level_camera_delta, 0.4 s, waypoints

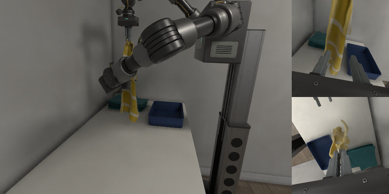R -103 -44 1064, 0 100 0, -96 0 28, 4. L -110 188 905, 16 21 96, 99 0 -17, 44. Base. Camera 503, 1 27 96, 100 -3 0

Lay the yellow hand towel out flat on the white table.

R500500500500500500496 L512468597503537499500 B500500500
